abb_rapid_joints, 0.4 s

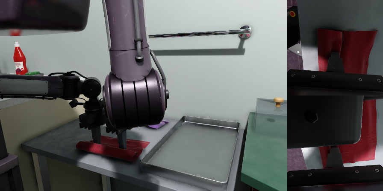R joints -10 10 -32 98 -25 -83 -32, 312 -52 749, 0 0 -100, 100 0 0, 0. L joints -12 10 -31 99 -20 -83 -38, 312 60 748, 0 0 -100, 100 -1 0, 0. Torso joints 811. Base. Camera -257 -432 1104, 86 44 -25, 44 -90 -4
T_ROB_R: MoveAbsJ [-10.2,9.9,-31.8,98.0,-25.2,-83.3,-31.8], vmax, fine, tool0;
T_ROB_R: g_MoveTo 0.0;
T_ROB_L: MoveAbsJ [-11.8,9.8,-30.6,98.8,-20.4,-83.4,-38.2], vmax, fine, tool0;
T_ROB_L: g_MoveTo 0.0;
Set_torso [810.9];
Set_base [0.0,0.0,0.0];

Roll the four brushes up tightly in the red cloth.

T_ROB_R: MoveAbsJ [-9.1,9.2,-31.2,96.5,-25.5,-83.2,-32.3], vmax, fine, tool0;
T_ROB_R: g_MoveTo 0.4;
T_ROB_L: MoveAbsJ [-10.7,9.0,-29.9,97.3,-20.7,-83.3,-38.7], vmax, fine, tool0;
T_ROB_L: g_MoveTo 0.5;
Set_base [0.1,0.0,0.0];
